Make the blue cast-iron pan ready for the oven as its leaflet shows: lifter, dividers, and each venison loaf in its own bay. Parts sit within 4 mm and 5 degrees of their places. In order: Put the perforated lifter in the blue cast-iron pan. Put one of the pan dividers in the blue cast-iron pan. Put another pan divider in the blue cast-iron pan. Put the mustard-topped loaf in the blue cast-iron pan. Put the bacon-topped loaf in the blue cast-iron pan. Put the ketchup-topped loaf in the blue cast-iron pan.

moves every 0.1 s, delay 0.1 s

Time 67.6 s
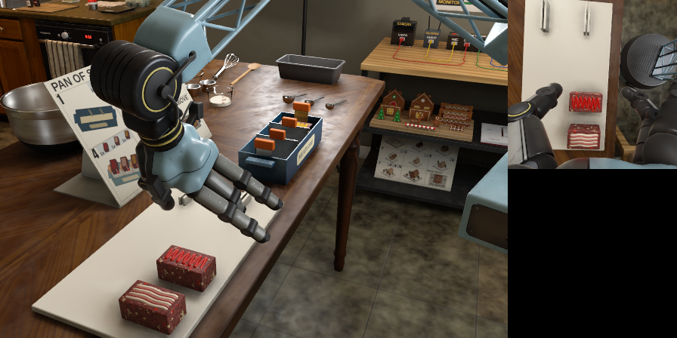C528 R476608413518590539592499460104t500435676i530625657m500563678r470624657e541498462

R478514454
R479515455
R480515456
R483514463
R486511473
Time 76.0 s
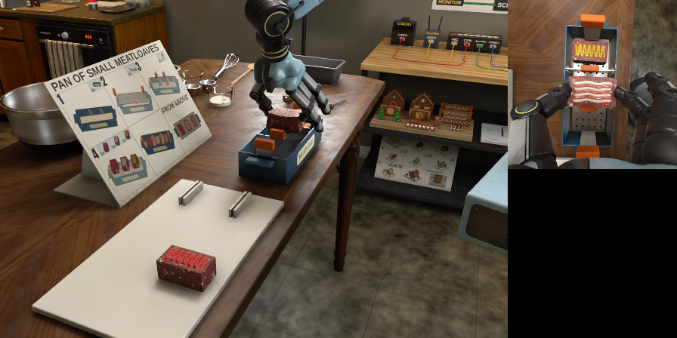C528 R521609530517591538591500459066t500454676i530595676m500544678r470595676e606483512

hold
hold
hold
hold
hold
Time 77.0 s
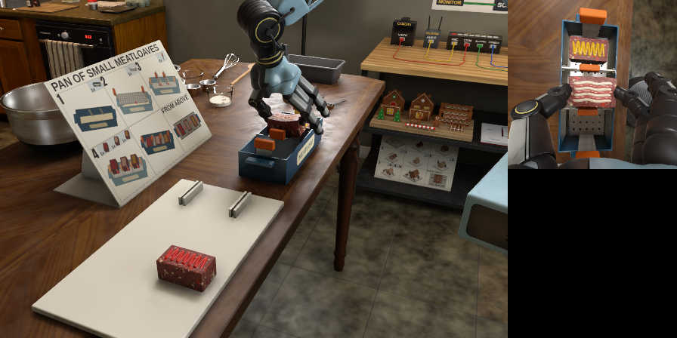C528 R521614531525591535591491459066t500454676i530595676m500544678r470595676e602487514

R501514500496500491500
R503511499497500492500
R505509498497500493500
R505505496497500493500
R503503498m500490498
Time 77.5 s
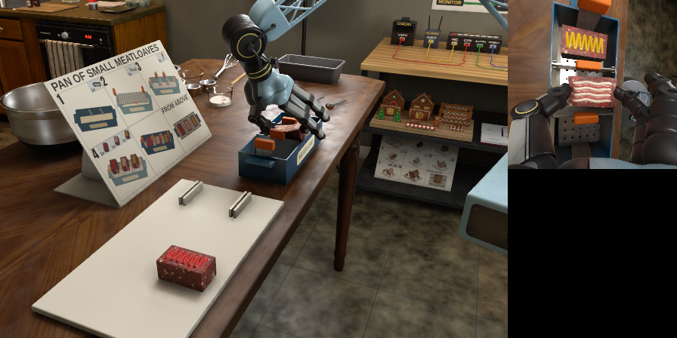C528 R522620530538588529588474461066t500454676i530595676m500543678r470595676e593497518

Rt500507499
hold
hold
R503500499m500492499
R506500497t500502500i500508496m500498500r500508496
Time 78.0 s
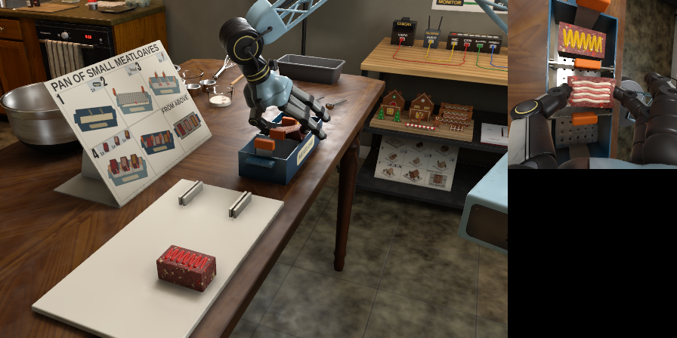C528 R523621530541587528588471461064t500454676i530595676m500541678r470595676e591498518

R508503497501500503500t500491501i500520489m500510501r500520489
R507506498503500505500t500485500i500522487m500518500r500522487
R508509498504501508500t500487500i500520487m500518500r500520487
R507511498504501510500t500492499i500513489r500514489
R505512500505500512500t500496499i500508493m500505500r500508493e516492502
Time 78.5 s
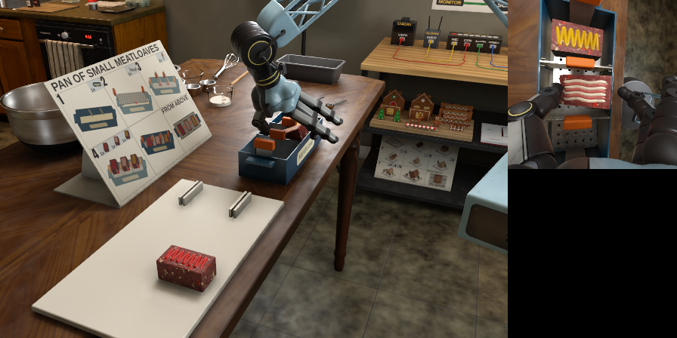C528 R526624529533589532590481460099t500436676i530619662m500558678r470619662e595496518

R503513502506500513500m500501500
R501513502505500513500t500501500
R499513503505500513500t500502500
R498512503505500511500t500502500
R498509502504500509500
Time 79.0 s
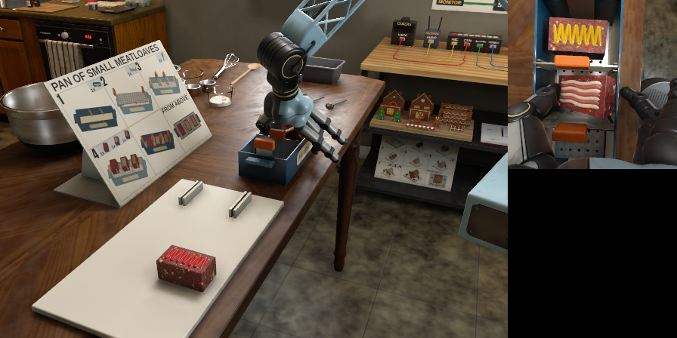C528 R526631530512590541591507459102t500435675i530624657m500561678r470624657e601492518

R499504501502500506500t500501501
R499500501
R499497500500500501500t500501501
R499496499500500502500
R500493499500500501500
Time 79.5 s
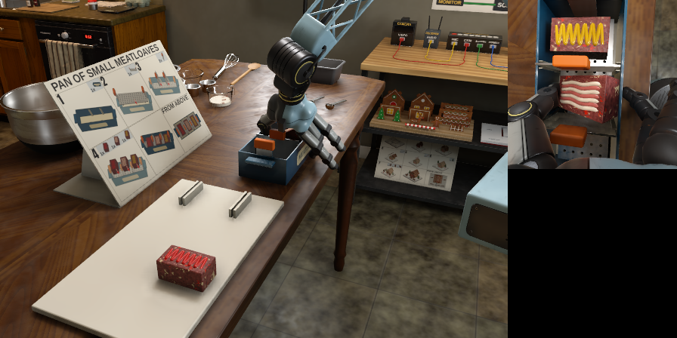C528 R525632530504589544590515460100t500437676i530624657m500561678r470625657e603490517

R500489499499500498500t500501500
R499484499498500495500
R499480498497500493500
R500479498496500491500t500501499
R500480498496500492500
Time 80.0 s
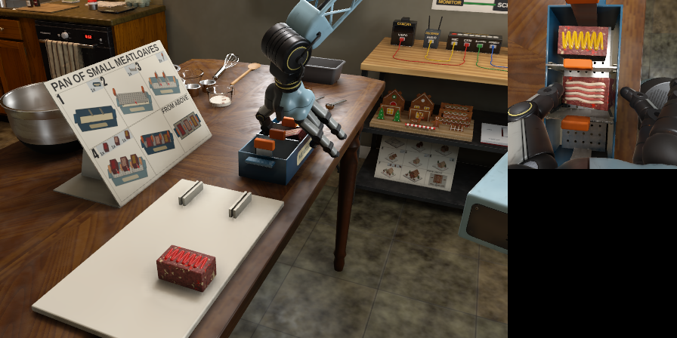C528 R525624529511590541591508460100t500437676i530624657m500561678r470625657e604487515

R500488499498500495500
Rt500499500
R500500500
hold
R501499500
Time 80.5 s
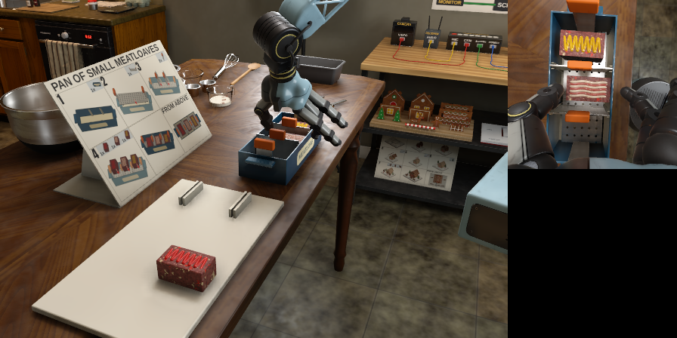C528 R525620529516591539592501460100t500437676i530624657m500561678r470625657e604486514

R508500497e506499501
R516501494
R520501493
R519500492
R519501492
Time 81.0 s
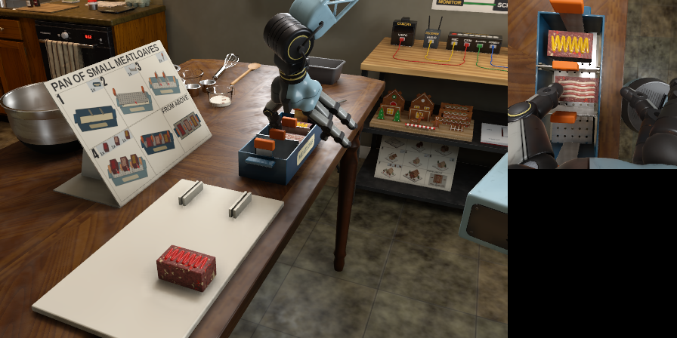C528 R532620526516591539592501460100t500437676i530624657m500561678r470625657e607484513

R518502494
R511506496
R503510498
R500511500
R500508500
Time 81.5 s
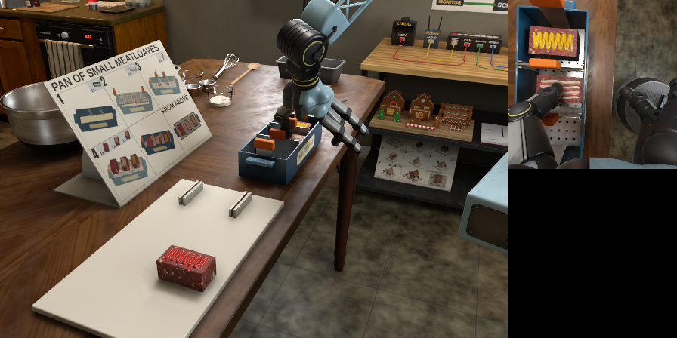C528 R537623524516591539592501460100t500437676i530624657m500561678r470625657e610482512

R498504501
R495502502
R494502502
R494502502
R494502502
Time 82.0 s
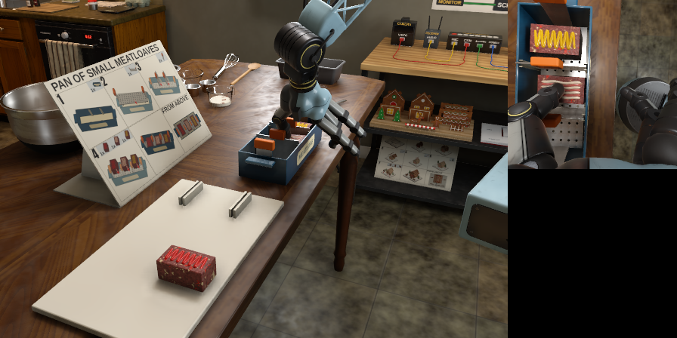C528 R536624524516591539591502460098t500439676i530624657m500561678r470625657e608483513

R493502502
R493502502t500497501
R494502502t500496501
R499501501t500495501e499505504
R504500499t500494500
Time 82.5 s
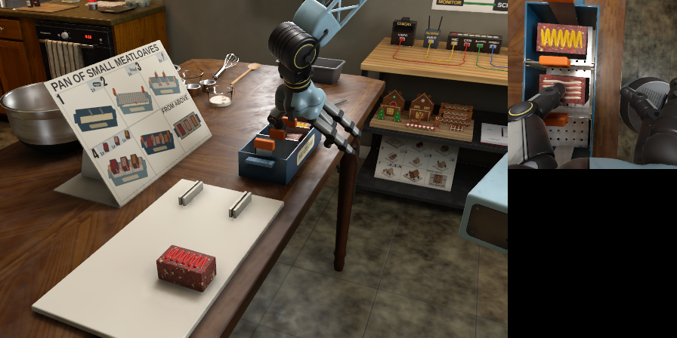C528 R533624525516591540591502460097t500440676i530624657m500561678r470625657e606484513

R504498500
R501496500
R499492500t500495500
R499490500t500496499
R500492500
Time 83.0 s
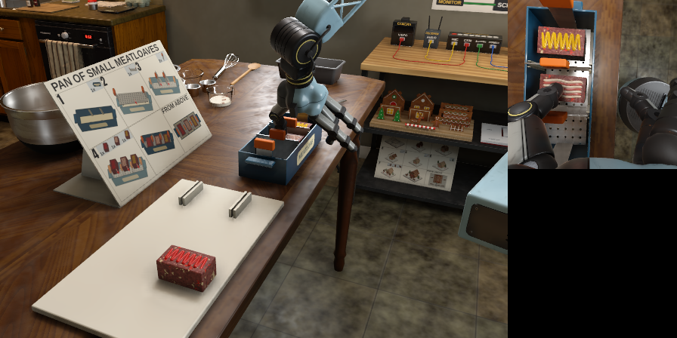C528 R534621525516591539592502460102t500435676i530624657m500561678r470625657e608483513

Rt500501500
Rt500503500
hold
R501500501
R506501503
R510502505
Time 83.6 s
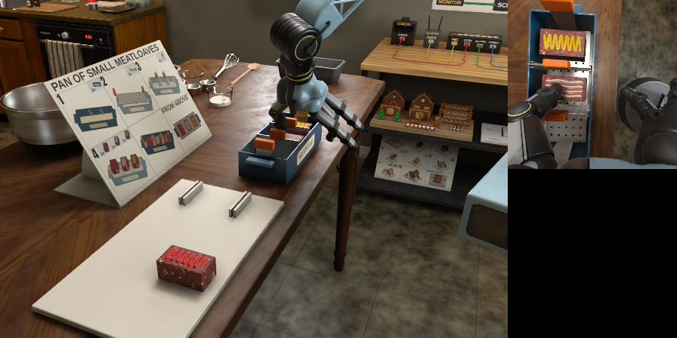C528 R534620525516591539592501460101t500436676i530624657m500561678r470625657e609482512

R508506504
R503511502
R500511500
R500507500
R498504500
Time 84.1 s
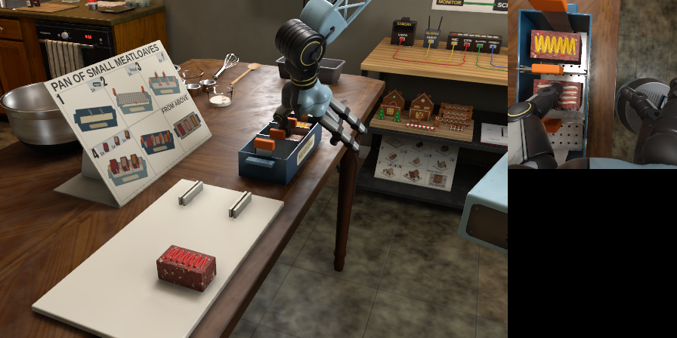C528 R537623526516591539591501460100t500437676i530624657m500561678r470625657e610483513

R496503500
R495502500
R494501500
R494501501
R494502500
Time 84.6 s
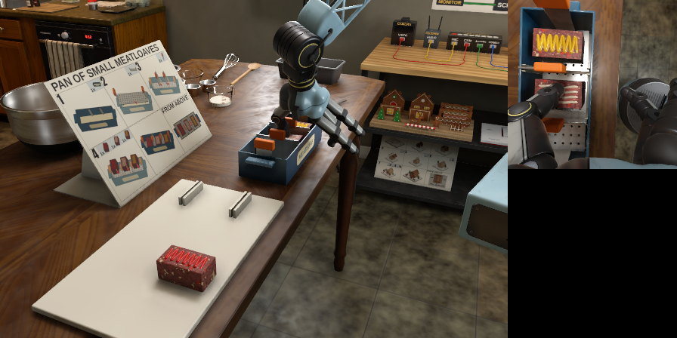C528 R535624526516591539591502459099t500439676i530624657m500561678r470625657e608484514

R499501500
R504500500t500497500
R504498500
R502495500t500497500
R500491499e504498500
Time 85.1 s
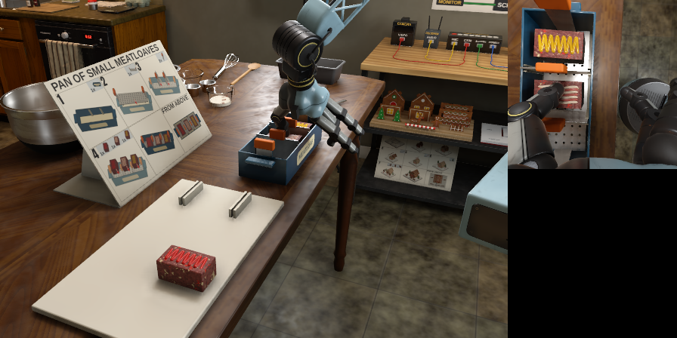C528 R535623526516591539591502459100t500438676i530624657m500561678r470625657e608483513

R500489499t500498500e505497499
R500493500t500498500e503497498
R500497500t500499500
Rt500501500
hold
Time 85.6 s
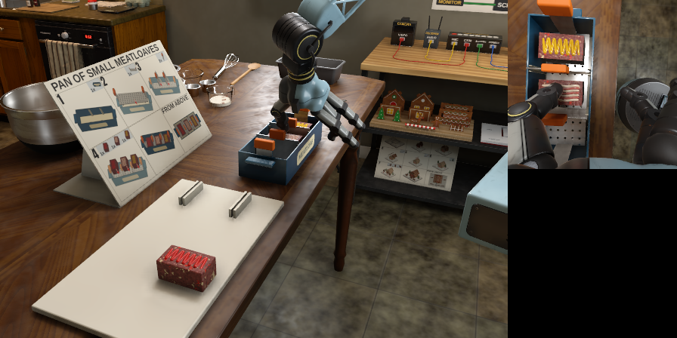C528 R535620526516591539592501460101t500436676i530624657m500561678r470625657e610482512

R500498500t500499500m500502500
R500485500t500498500
R499471499
R496462492499500500500
R491462483498501500500
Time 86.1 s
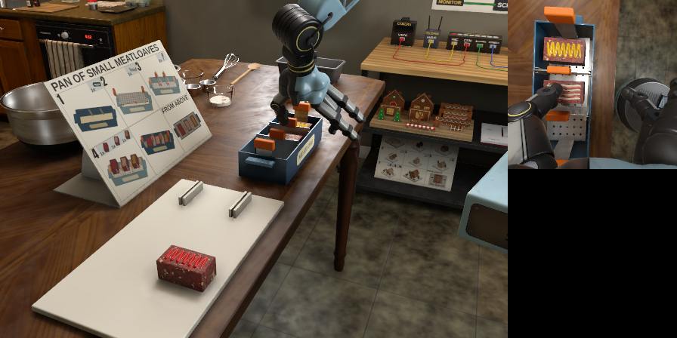C528 R535613526516591539592501460103t500435676i530624657m500562678r470625657e613478509

R484475470498501500500e496491488
R478489459498500500500
R475498454498500500500
R475500452
R475500453498500501500
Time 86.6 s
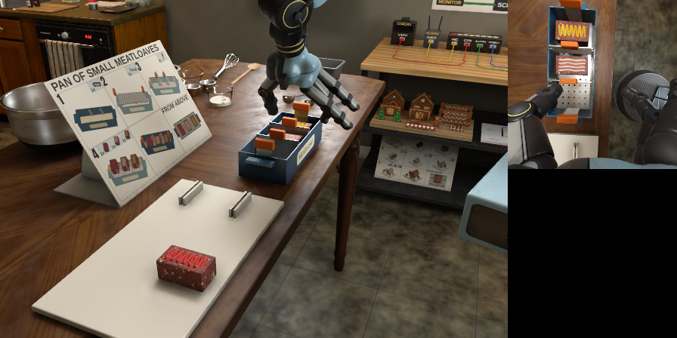C528 R526602509516592536591500459104t500435676i530624657m500562678r470625657e608473502

R475500453e472507494
R476500454498500500500
R476501453498500500500
R475500453498500501500
R475500453498500501500
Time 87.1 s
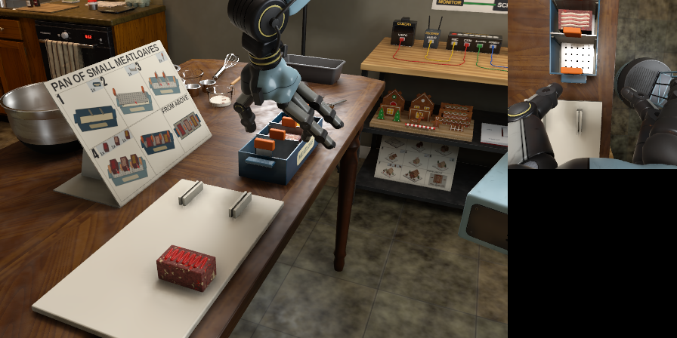C528 R512602484515593534591500459104t500435676i530624657m500562678r470625657e592476498

R476500454498500501500e469511490
R476500454498500501500
R476501454498500501500
R476503453498500500500
R475505454498500500500
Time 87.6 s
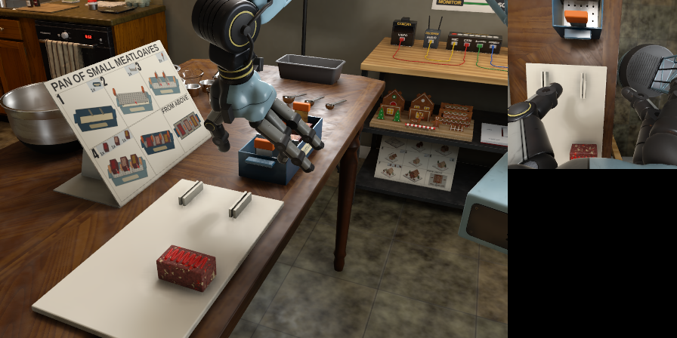C528 R499602459514594531591500458104t500435676i530624657m500562678r470625657e575481490

R476507455498500501500
R477509454498500501500e468518482
R477511454498500501500e467521481
R476513455498500501500e468521479
R477515456
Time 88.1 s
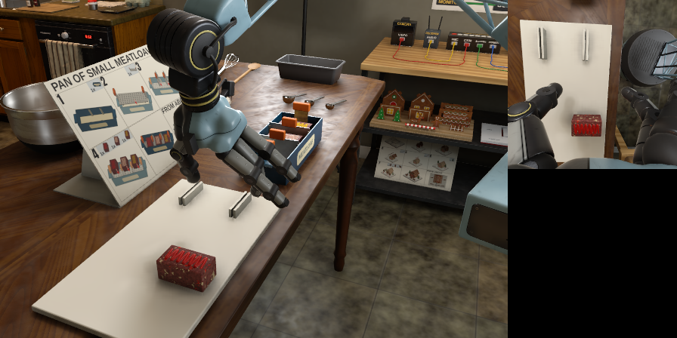C528 R485607434514595528591499458104t500435676i530624657m500562678r470625657e556491480

R478517457498500501500
R478518458498500502500
R482516465
R487513474499500501500
R493507486
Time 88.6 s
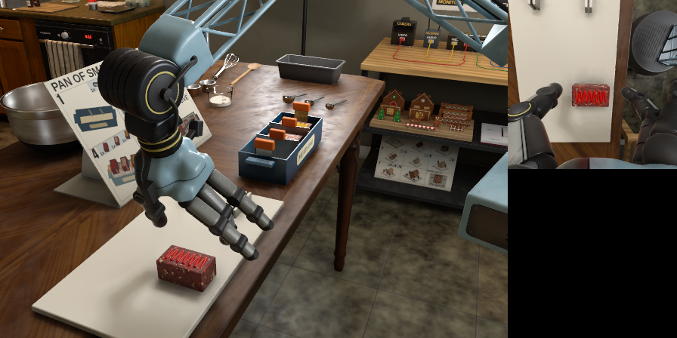C528 R473615412513596526590499457104t500435676i530624657m500562678r470625657e540502466

hold
hold
hold
R499508500499499501500
R500515499499498501500
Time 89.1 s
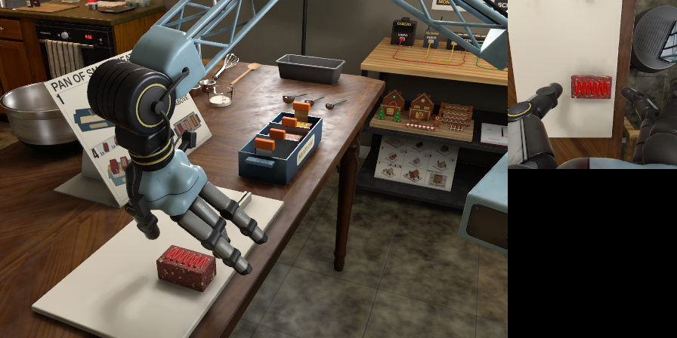C528 R471617408513596525590499457104t500435676i530624657m500562678r470625657e538504464

R500518500500498501500
R500517500
R501515500
R501513500
R501508499
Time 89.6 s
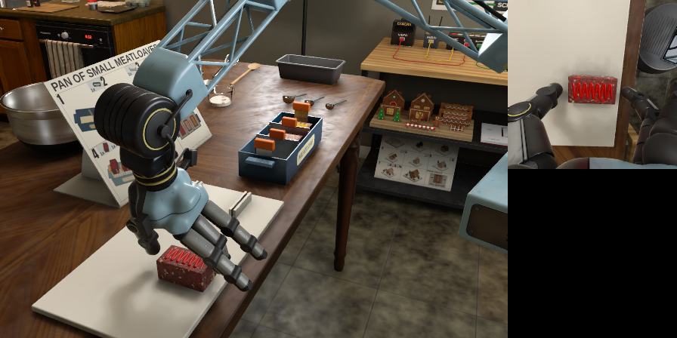C528 R471626408511596525591500459104t500435676i530624657m500562678r470625657e536508464

hold
hold
R500499501
hold
hold
Rt500505500m500497500
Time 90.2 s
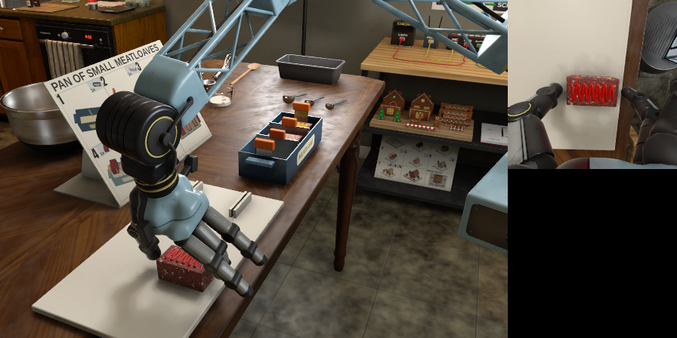C528 R471628408511596525591500459104t500435676i530624657m500562678r470625657e535509464

Rt500506500m500495500
hold
Rm500495500
Rm500495500
Rm500495500
Rt500502500m500495500
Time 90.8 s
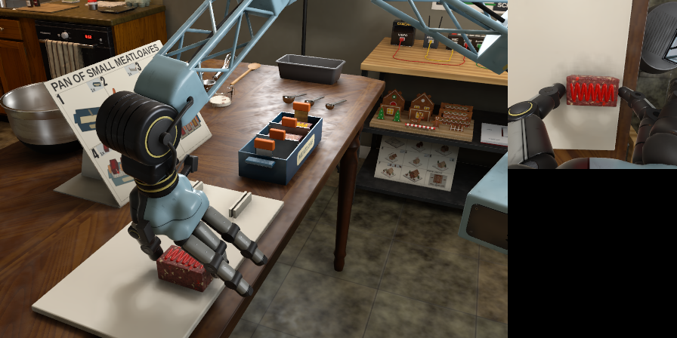C528 R471628408511596525591500459092t500440676i530624657m500555678r470625657e535509464

Rt500503500m500495500
Rt500504500m500495500
Rt500504500m500495500
Rm500495500
Rt500505500m500495500
Rm500495500
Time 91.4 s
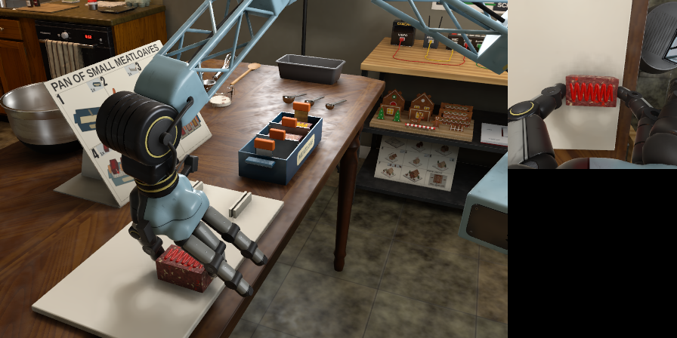C528 R471628408511596525591500459082t500445676i530624657m500550678r470625657e535509464

Rt500505500m500495500
Rt500505500
Rt500505500m500495500
Rt500505500
Rt500505500
hold
Rt500505500m500500499
Rt500502499i500500501m500497499r500499501
Rt500505499i500495504m500491499r500495504
Rt500506499i500493506m500488499r500493506
Ri500490509r500492506
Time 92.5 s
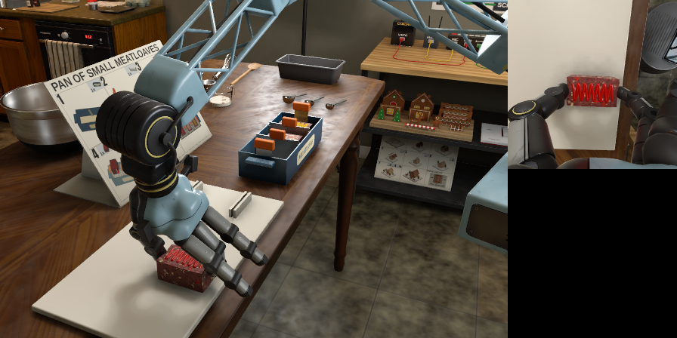C528 R471628408511596525591500459077t500449676i530624657m500549678r470623658e535509464

R500492500t500507500i500493506m500490499r500492506e502499503
R500478500t500507500i500495504m500490499r500492506
R500463500t500507500i500495503r500492505
R501452500t500507500i500496503m500490499r500492505
R503451507t500507499i500497502r500492505
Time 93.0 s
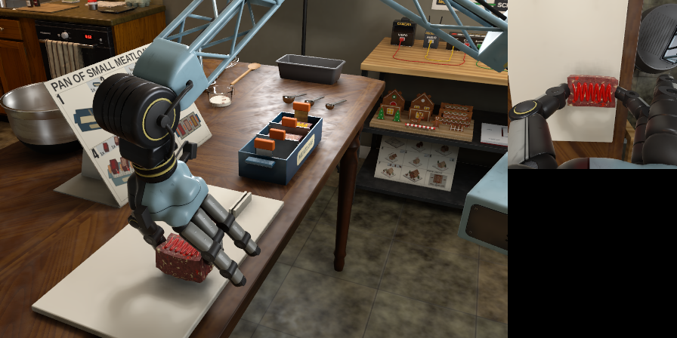C528 R471619408511596525591500459070t500452676i530610669m500545678r470611667e538505465

R507456519i500496503r500492505
R512468532t500507499i500498501m500490499r500492504
R516483542r500492504
R518495548i500501499r500493504e527488532
R519499549i500498501
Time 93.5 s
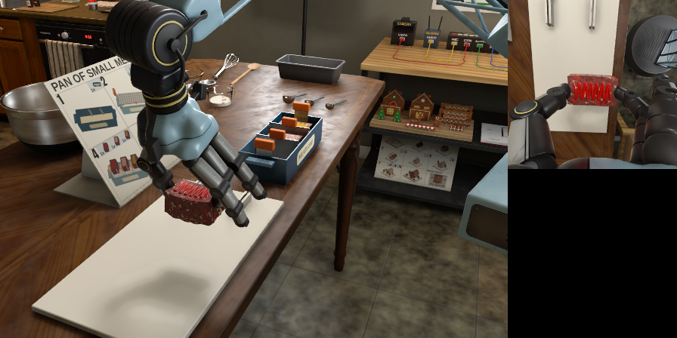C528 R476600420510596525591501459067t500453676i530606671m500544678r470599674e551492472

R519499549t500507499i500496502
R519499548
R519500548i500496502
R519499549500501500500i500496502
R519499549i500496502e531493525
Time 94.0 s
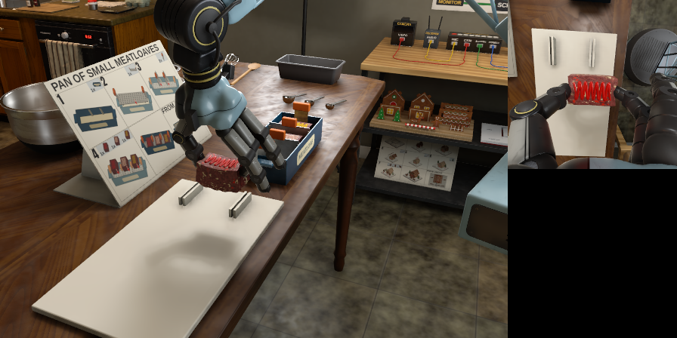C528 R486600446511596525591500459067t500453676i530602673m500543678r470595677e566486487

R520499549
R519500549i500497501
R519499548
R519499548i500498501
R519499549i500497501e530498518
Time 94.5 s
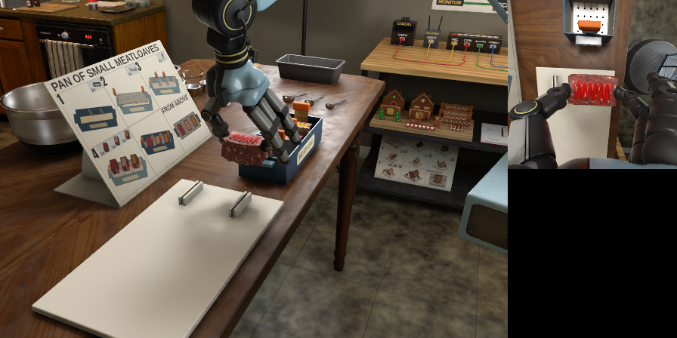C528 R497600472511596525591501459067t500453676i530597675m500544678r470595677e583482499

R519499549
R519500549
R519501548
R519505547
R515512538
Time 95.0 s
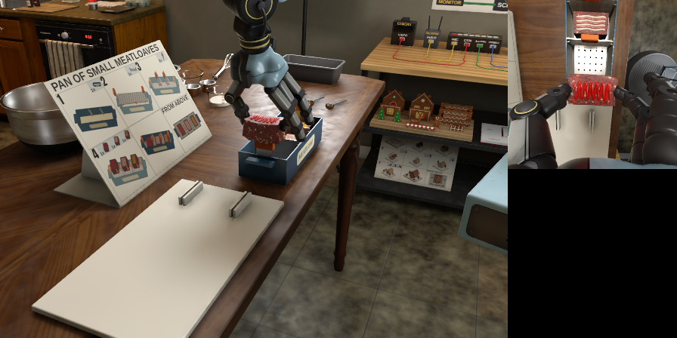C528 R508601499511596524591500459067t500453676i530594677m500544678r470595677e599481507

R509520523
R503519510
R501510502
hold
hold
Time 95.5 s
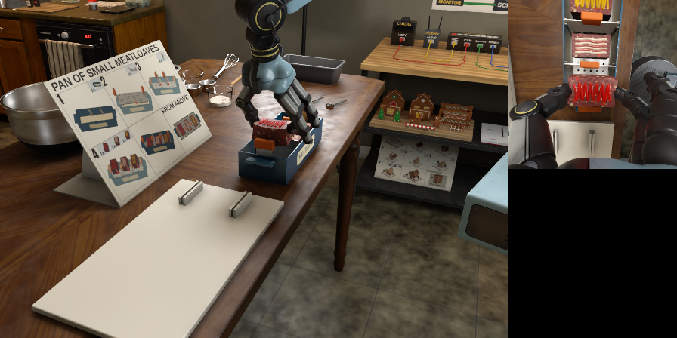C528 R512608510511596524591500459067t500453676i530594677m500544678r470595677e603484512

hold
hold
R500499500
R499504501499500498500e495509507
R496513502497499493500e484520511
R495519502496498490500
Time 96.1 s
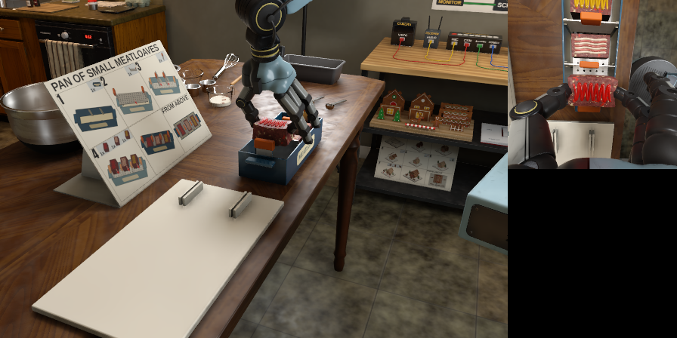C528 R512609510512596524591499459067t500453676i530594677m500544678r470595677e602485513

R495520500496498489500
R499517499496499490500
R502514500496500491500
R504511499497500492500
R505507497497500493500
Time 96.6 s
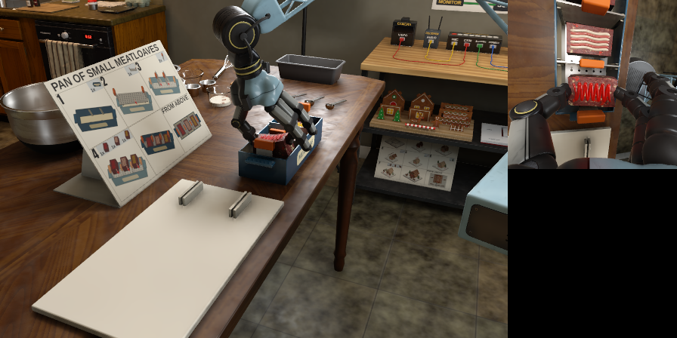C528 R512618511529594517590479462067t500453676i530594677m500544678r470595677e591498517

R504505497497500494500
R502502499
Rm500490498
hold
hold
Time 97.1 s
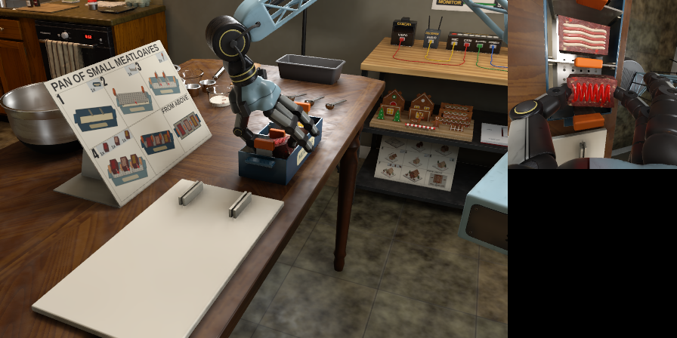C528 R513621510537592513588471463065t500454676i530594677m500542678r470595677e587502518

hold
R503500499i500502499m500492499r500501499
R506500498t500501500i500511495m500501500r500510495
R507502498501500503500t500490501i500520489m500512501r500523486
R507506497503500506500t500486500m500518500r500522486
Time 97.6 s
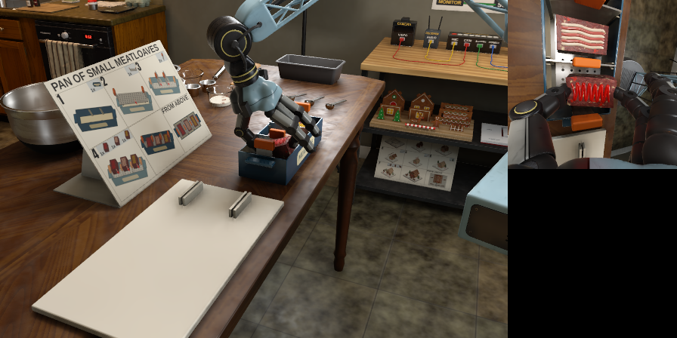C528 R514621509536592514588471463067t500452676i530597675m500542678r470597675e588501518

R508509497504500508500t500488500i500518488m500517500r500519486
R507511497504500510500t500493499i500514489m500510500r500512491
R504512500505500512500t500497499m500504500
R502513502506500513500i500504496
R499513501506500513500i500505496e511492500
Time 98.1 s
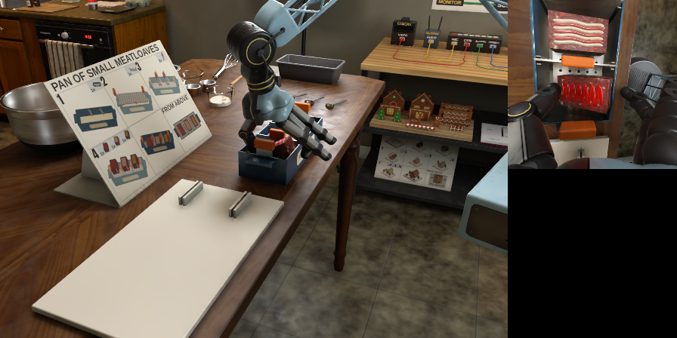C528 R517626508522595521591487461103t500434676i530621660m500561678r470624657e594496518

R498513502505501512500t500501500
R498511502504500511500i500504496
R498509502503500508500i500501499
R498505501502500505500
R498501501501500502500
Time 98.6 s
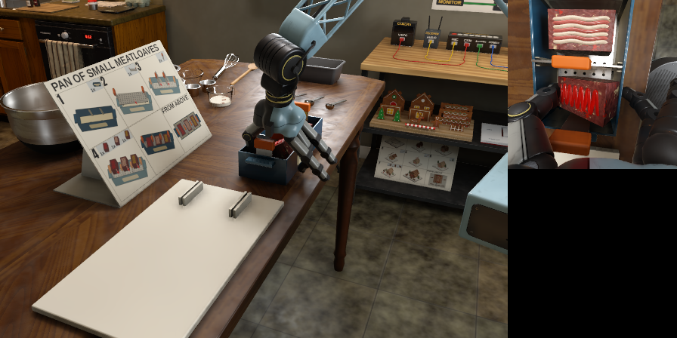C528 R516631509501595530591511461101t500437676i530625657m500561678r470625657e599491517

R499498501500500501500
R499495501500500501500
R499492501
R499489500499501498500
R499484500498501495500
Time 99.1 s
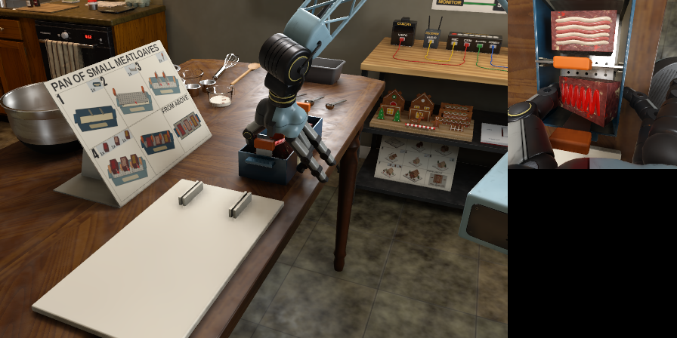C528 R515630509497595531591515462100t500438676i530625657m500561678r470625657e600490516

R498480500497500493500
R499478499496500491500
R500480499496500491500
R500487499t500500501
hold
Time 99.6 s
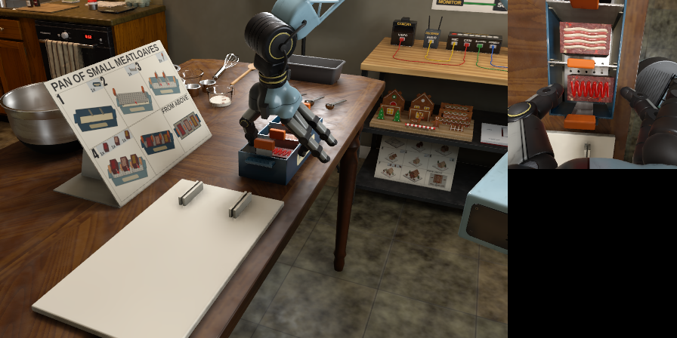C528 R515620509509596526592502461101t500436676i530625657m500561678r470625657e600488514

Rt500501500
hold
R502500500
R509500496
R517501493
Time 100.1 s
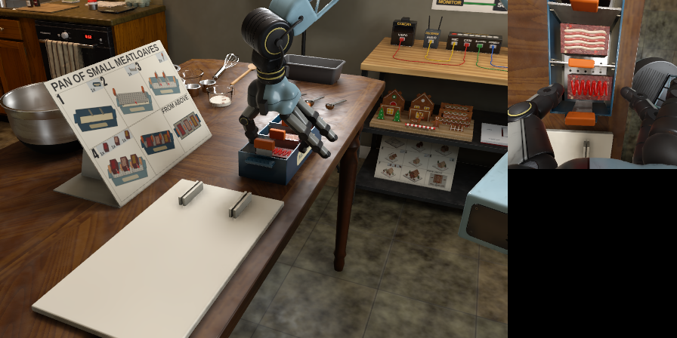C528 R516619509511596525592500461100t500437676i530625657m500561678r470625657e600488514

R521501491
R521501491
R520501491e511494499
R519502491
R512507495
